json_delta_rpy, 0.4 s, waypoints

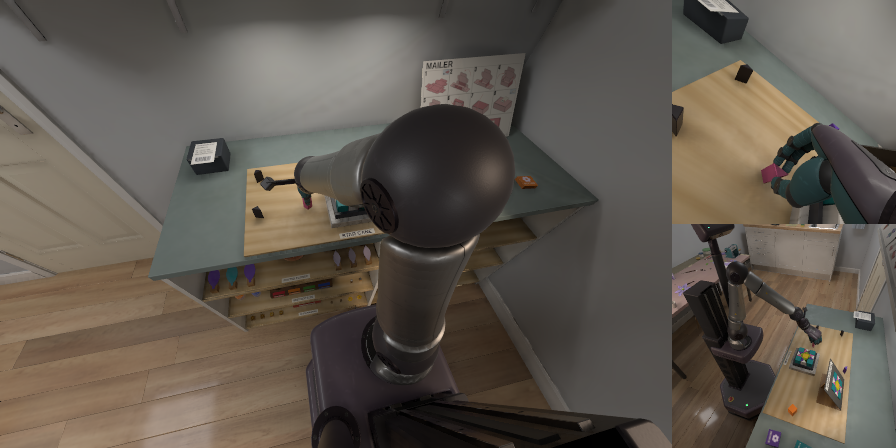R 506 130 878, 3 1 -100, 100 -1 3, 11, tips 15 33 125, 24 60 126, 6 59 126, -10 41 61, -22 40 55. Base. Head -12 54. Camera 13 140 1418, 57 -12 -81, -20 -98 0

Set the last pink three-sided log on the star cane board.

{"arm": {"position": {"x": -0.1, "y": -0.4, "z": -0.3}, "grip": 0.17, "thumb": {"thumb_x": -0.1, "thumb_y": -3.6, "thumb_z": 0.1}, "index": {"index_x": 0.0, "index_y": 4.0, "index_z": 0.0}, "middle": {"middle_x": 0.1, "middle_y": 3.1, "middle_z": 0.0}, "ring": {"ring_x": -0.1, "ring_y": 0.0, "ring_z": 0.5}, "little": {"little_x": 0.2, "little_y": 0.0, "little_z": 0.1}}, "base": {"forward": -0.1, "left": 0.1, "turn_left": 0.0}}
